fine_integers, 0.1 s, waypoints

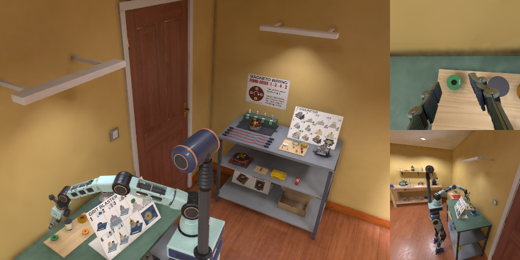R 807 179 949, 46 5 -89, 11 -99 1, 55. Base. Camera -415 1130 2307, 32 -82 -48, -93 -37 1
80675,17926,94914,-30270,-1760,-7337,5515,0,0,0

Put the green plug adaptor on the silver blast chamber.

82021,18442,93514,-29862,-3076,-7550,5515,45,37,3
